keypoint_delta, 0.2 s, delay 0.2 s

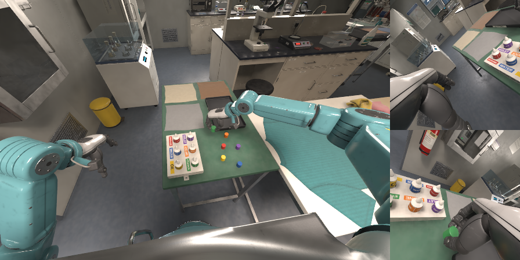R 92 490 424, 0 100 0, -82 0 57, 16, tips 15 30 124, 22 62 126, 4 59 125. L -298 407 217, 0 100 0, 14 0 -99, 96, tips 15 12 123, 21 -106 124, 4 -106 125. Base. Head -8 50. Camera 1427, 0 77 64, 100 0 0

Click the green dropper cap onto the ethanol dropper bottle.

R455495432488499507511499490t501508498i499494498m500497498 L500500500 E499500
